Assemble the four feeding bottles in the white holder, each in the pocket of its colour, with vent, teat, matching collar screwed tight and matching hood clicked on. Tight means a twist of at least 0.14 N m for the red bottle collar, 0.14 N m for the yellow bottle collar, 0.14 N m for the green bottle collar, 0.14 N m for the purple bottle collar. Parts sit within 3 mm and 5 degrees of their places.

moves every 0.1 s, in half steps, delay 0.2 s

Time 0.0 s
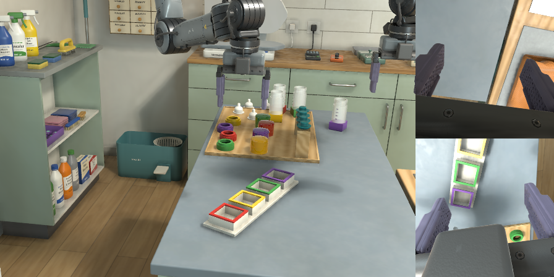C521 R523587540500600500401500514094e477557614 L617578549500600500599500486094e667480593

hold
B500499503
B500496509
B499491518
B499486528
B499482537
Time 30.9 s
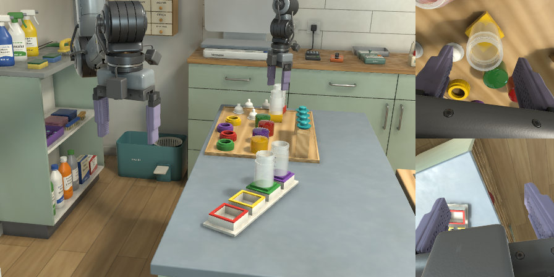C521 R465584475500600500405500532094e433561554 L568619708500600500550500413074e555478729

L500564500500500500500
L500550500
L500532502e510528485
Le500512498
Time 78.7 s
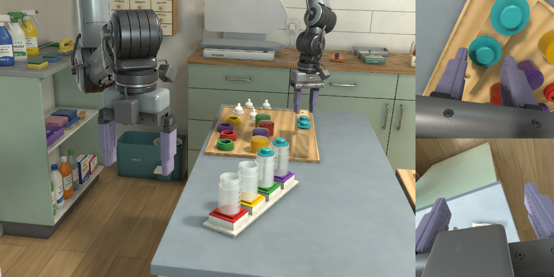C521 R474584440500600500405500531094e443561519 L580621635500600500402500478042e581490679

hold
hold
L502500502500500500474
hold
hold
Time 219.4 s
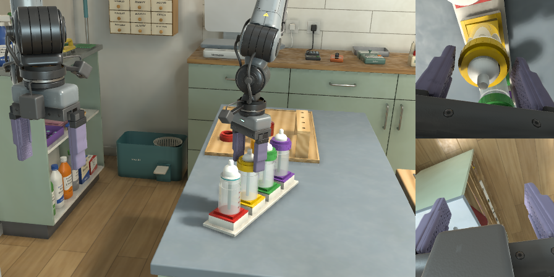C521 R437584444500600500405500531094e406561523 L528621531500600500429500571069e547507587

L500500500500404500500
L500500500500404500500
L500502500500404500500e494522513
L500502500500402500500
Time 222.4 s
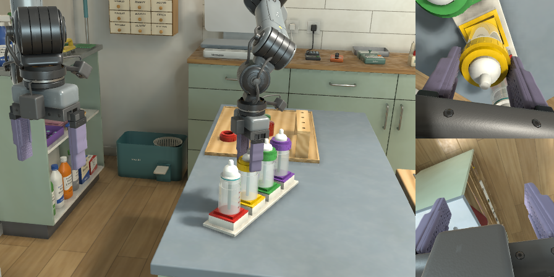C521 R437584444500600500405500531094e406561523 L528621531500600500521500402057e541526598

L498500500500598498500e514470484
L500500500500598500500
L500500500500598500500
L500500500500598500500
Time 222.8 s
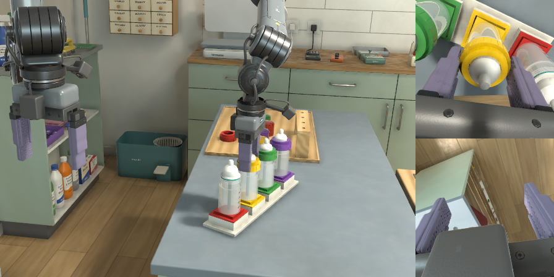C521 R437584444500600500405500531094e406561523 L528621531500600500448500414057e544520595

L500500500500598500500
L500500500500596500500
L498502500500596500500
L498502500500598500500
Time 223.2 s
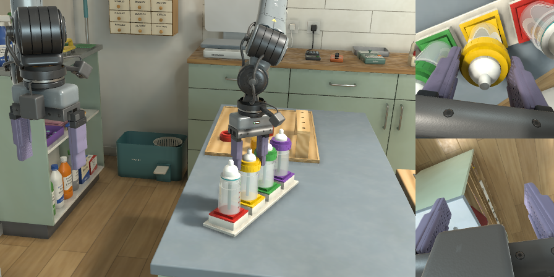C521 R437584444500600500405500531094e406561523 L528621531500600500404500474057e546514592

L498502500500598500500
L498502500500598500500
L498502500500598500500
L498502500500596500500
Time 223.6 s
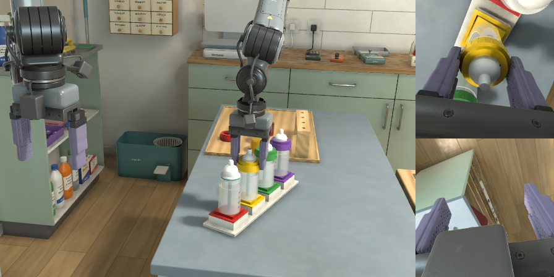C521 R437584444500600500405500531094e406561523 L528621531500600500412500547057e546507587

L498502500500596500500
L498502500500598500500
L498502500500592500500
L500502500500560500500
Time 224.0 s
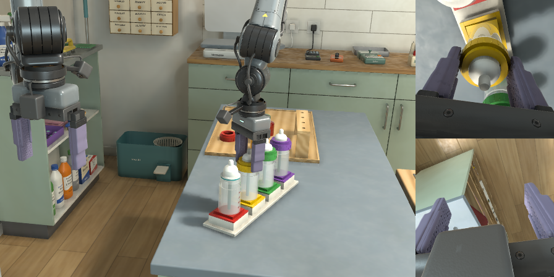C521 R437584444500600500405500531094e406561523 L528621531500600500467500594057e546501582

L500500500
hold
hold
L500500500500504500513
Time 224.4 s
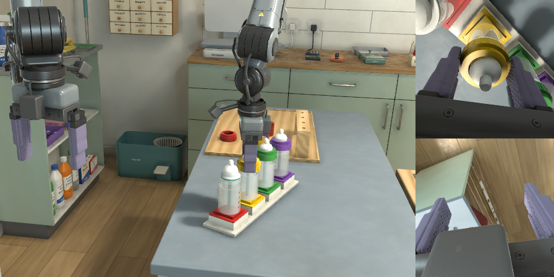C521 R437584444500600500405500531094e406561523 L528622531500600500500500600056e545499580

hold
hold
hold
hold
hold
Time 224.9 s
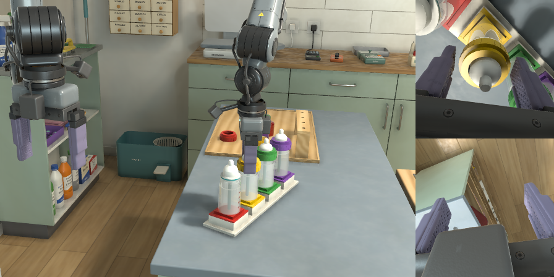C521 R437584444500600500405500531094e406561523 L528622531500600500501500600069e545499580

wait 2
L500474500
L500446500
L502420504
L498410516500494500505
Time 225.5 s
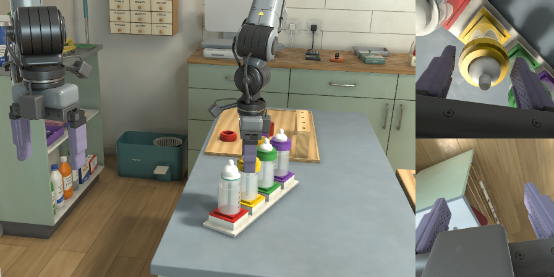C521 R437584444500600500405500531094e406561523 L528618531500600500502500600069e547494581

L497438553500468500500e536456548
L496478591502440502500
L494498610502420502500
L494502610500410500500
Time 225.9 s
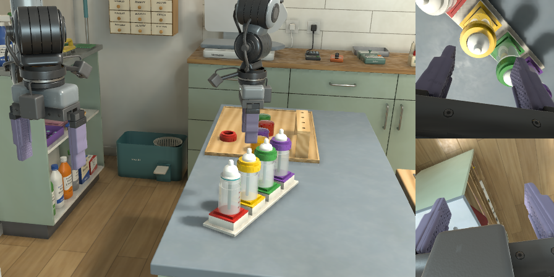C521 R437584444500600500405500531094e406561523 L528603539500600499485501599069e555485592

L493512606500408500500
L493524604500408500500
L493532604500410500500
L493534604500412500500e505530598
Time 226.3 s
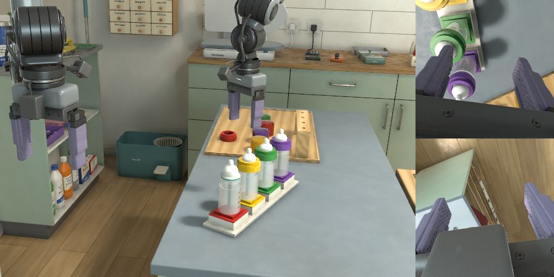C521 R437584444500600500405500531094e406561523 L526604563500600500426500567074e561491614

L493534602500412500500e497530603
L493534600500412500500e487536619
L495534601500412500500
L495534603500412500500
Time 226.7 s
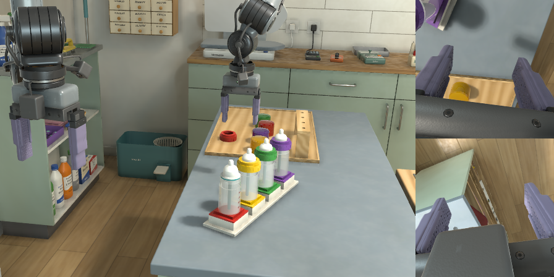C521 R437584444500600500405500531094e406561523 L525612586500600500400500504074e561499638

L495534601500412500500
L493534602500412500500
L493534602498414500500
L493534602498414500500
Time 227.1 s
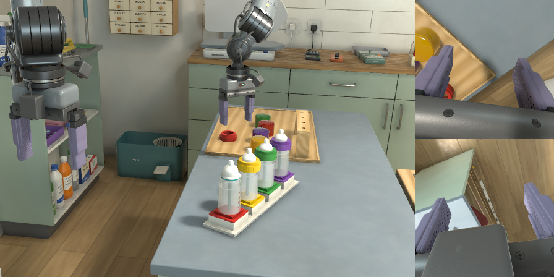C521 R437584444500600500405500531094e406561523 L523619609500600501421501439074e553501662

L495534601500412500500
L495534601500412500500
L495534599500414500500
L494532598500418500500
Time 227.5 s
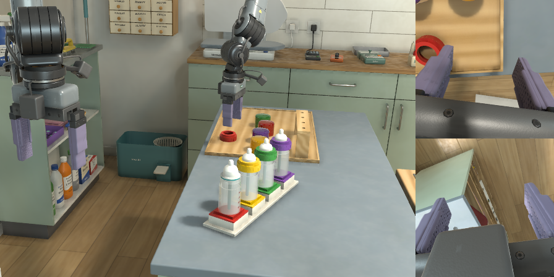C521 R437584444500600500405500531094e406561523 L522627632500600500478500403074e544498679

L496526577500434500500
L497518557500452500500
L498510529500474498500
hold
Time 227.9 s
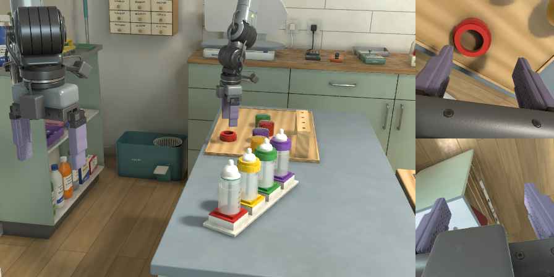C521 R437584444500600500405500531094e406561523 L521634652500600500534500406074e540497685

L500500500500500500500
hold
L502502500
L500516498
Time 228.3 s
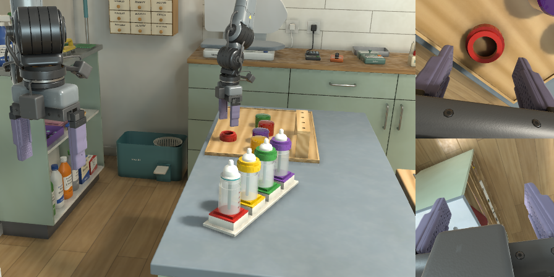C521 R437584444500600500405500531094e406561523 L521634654500600500541500409074e539497685

L500532498
L500544498
L500548500
L498542500
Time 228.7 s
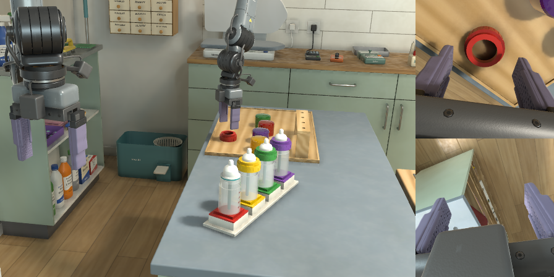C521 R437584444500600500405500531094e406561523 L521639654500600500541500409074e540502682

L498532500
L500516500
L500504500
hold
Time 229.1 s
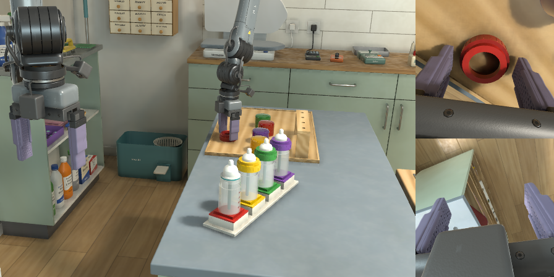C521 R437584444500600500405500531094e406561523 L521648654500600500540500409074e541508678

L500500500500500500472
hold
hold
hold
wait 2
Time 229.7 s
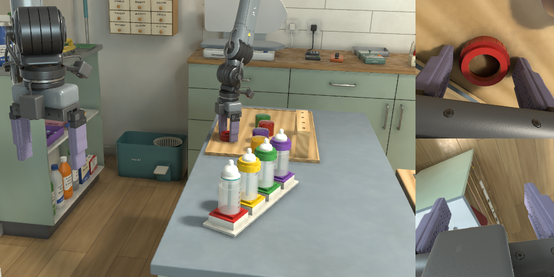C521 R437584444500600500405500531094e406561523 L521648654500600500541500409070e541508678

hold
hold
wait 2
L500478488
L500458472500498500500
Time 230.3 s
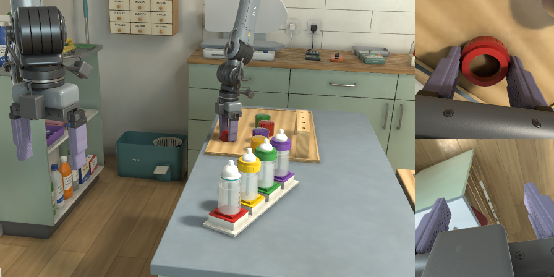C521 R437584444500600500405500531094e406561523 L521648654500600500540500409057e541508678

L499452444500486500500
L497454418500474500500
L496460404500468502500e519504473
L497466400500464502500e523514461
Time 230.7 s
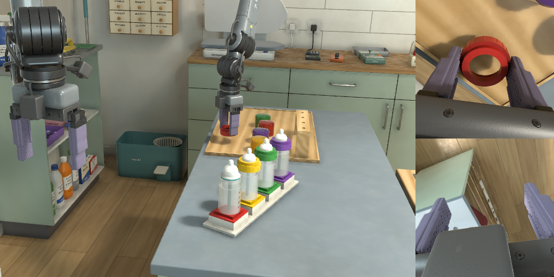C521 R437584444500600500405500531094e406561523 L520638642500600500550500413057e542504679

L499468399500464500500e521520457
L497468402500464500500e520524451
L495468402500464500500e521526443
L497468402500464500500e520528437
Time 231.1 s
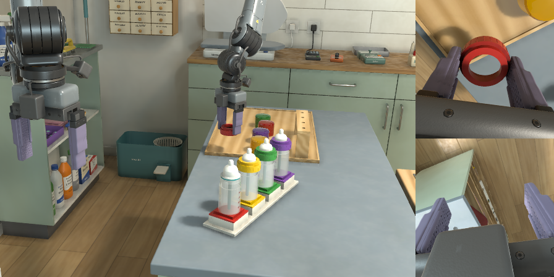C521 R437584444500600500405500531094e406561523 L520630619500600500572500431057e547508670

L497468402500464500500e519530429
L497468402500464500500e518528423
L497468400500462500500
L495468402500462502500
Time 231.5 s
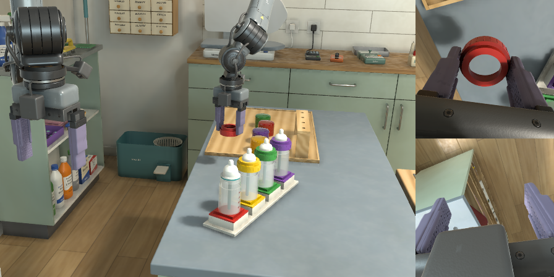C521 R437584444500600500405500531094e406561523 L519623597500600499588499453057e551514654

L495468402500464502500
L497468402502464500500
L497468402502464500500
L497468400500464500500e503496401
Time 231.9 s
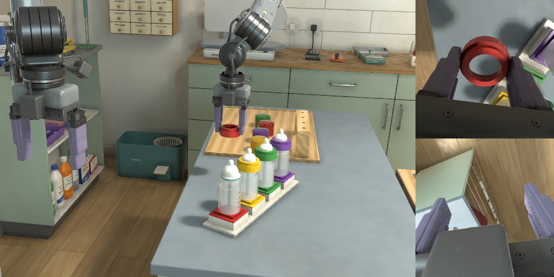C521 R437584444500600500405500531094e406561523 L518616575500600500598500480057e552519635

L495468402500462500500e508470390
L497468402500464500500e506454388
L497468402500464500500e497456396
L498470404500464500500e489458401
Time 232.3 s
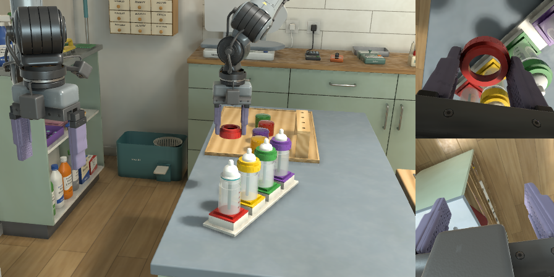C521 R437584444500600500405500531094e406561523 L518608553500600500600500508057e553514612

L496476404500464500500e482458404
L497484402500464500500e470470411
L497494402500464500500e459490421
L496504406498466500500
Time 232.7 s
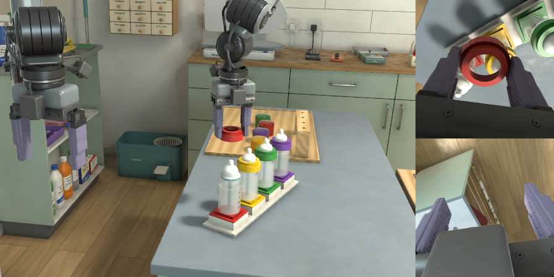C521 R437584444500600500405500531094e406561523 L517603531500600500593500536057e549506590

L496508426498474500500
L497506448500482500500
L498504472500490498500
hold
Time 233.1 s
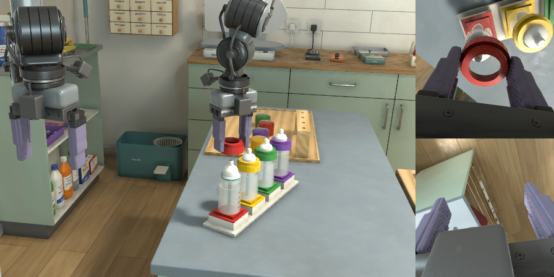C521 R437584444500600500405500531094e406561523 L517604514499600500584500554057e539507577

hold
hold
L502520498
L502540498
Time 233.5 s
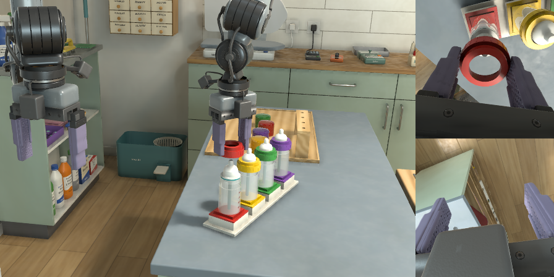C521 R437584444500600500405500531094e406561523 L516604513500600500583500556057e538507576

L500544500
L500536500
L502530500
L500528500
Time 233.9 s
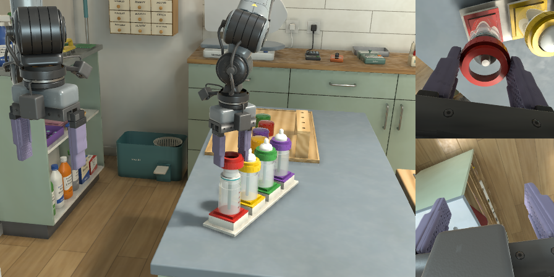C521 R437584444500600500405500531094e406561523 L517613513500600500583500556057e535512575

L500528500
L500526500498506500500
L500516500498544500500e496492488
L502506500500582500500e500474484
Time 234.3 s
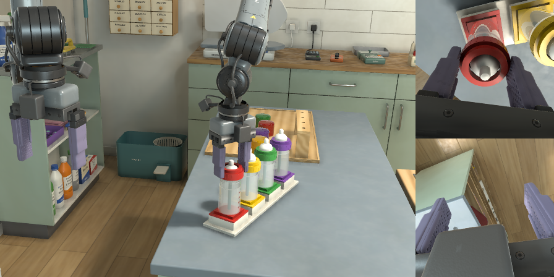C521 R437584444500600500405500531094e406561523 L516619512500600500584500554057e533515575

L500504500500598500500
L500504502500602498500
L500504502500602498500e497470480
L500504502500602500500
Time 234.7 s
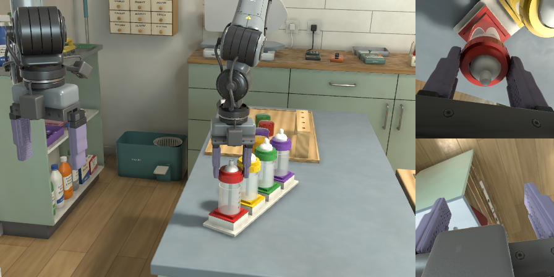C521 R437584444500600500405500531094e406561523 L517620512500600500599500487057e533509571

L502504502500602498500e496482486
L502504502500602498500e497492494
L502504502500602498500e498502498
L502504500500602498500e496502497
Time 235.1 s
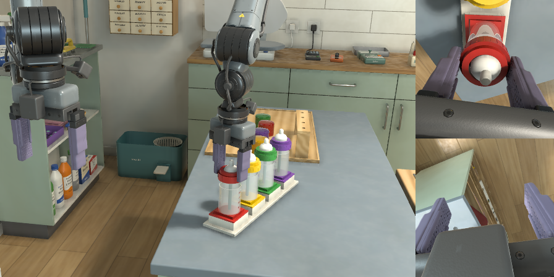C521 R437584444500600500405500531094e406561523 L516620512499600500561500421057e532504568

L502504500500602498500e498502500
L502504500498604498500e500502500
L502504500498604498500e500502502
L502504500500602498500e498504500
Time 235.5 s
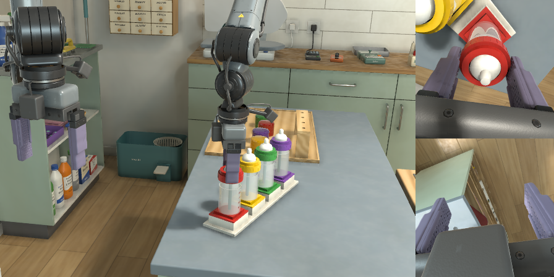C521 R437584444500600500405500531094e406561523 L516620513499600500486500401057e532504568

L502504500498602498500e502504502
L502504500498602500500e502498502
L502504500500602500500e498500500
L500504500500602498500e498502500
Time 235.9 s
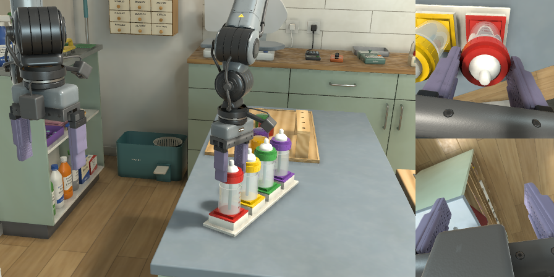C521 R437584444500600500405500531094e406561523 L517620513499600500420500440057e532504568

L500504500498602498500e500502500
L502504500498602500500e502504504
L502504500500604500500e500504502
L500504500500604500500e498504500
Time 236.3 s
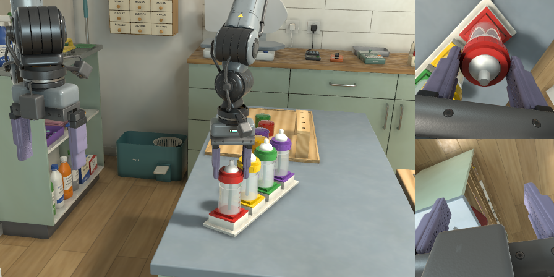C521 R437584444500600500405500531094e406561523 L517620513500600500401500514057e532504568

L500504500500602500500e498500500
L500504500498602500500e500502500
L500504500500602498500e498500500
L500504500500596498500
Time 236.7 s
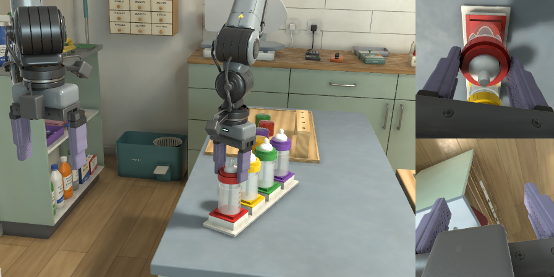C521 R437584444500600500405500531094e406561523 L517620513500600500440500580057e532504568

L500504500500558500500
L500502500500520500500
hold
hold
